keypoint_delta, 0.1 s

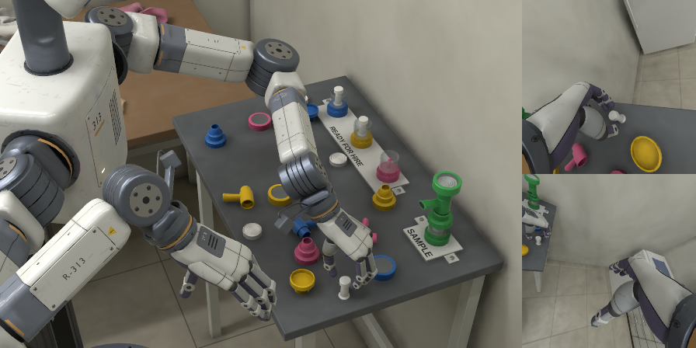R -58 867 732, 0 100 0, 99 0 -14, 96, tips 15 -12 123, 21 106 124, 4 106 125, -13 107 122, -28 104 102. L 147 1130 998, 0 100 0, -86 0 51, 33, tips 15 -22 124, 24 -69 126, 6 -70 125, -10 -40 66, -21 -39 60. Base. Camera 1186, -1 66 75, 100 1 0

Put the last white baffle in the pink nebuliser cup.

R500500500 L500507500508500495492500505t500496500i500507500m500505500r500500499l499500500 B500500500
